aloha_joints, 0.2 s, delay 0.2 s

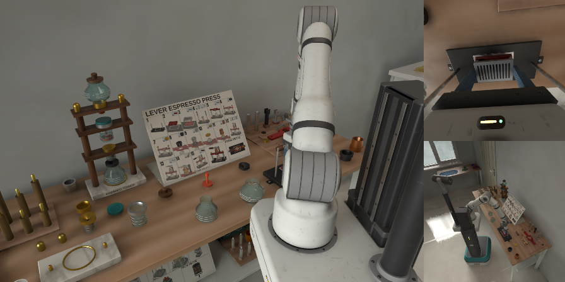R joints 109 43 109 0 28 -44, -104 -479 59, 0 0 -100, -90 -43 0, 83. Torso joints 539. Base. Camera 331 545 717, -9 -88 -47, -99 11 -2
[1.900, 0.745, 1.907, -0.005, 0.490, -0.766, 0.75, 0.539, 0.000, 0.000, 0.000]

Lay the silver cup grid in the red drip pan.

[1.905, 0.773, 1.914, -0.004, 0.456, -0.771, 0.70, 0.539, 0.000, 0.000, 0.000]
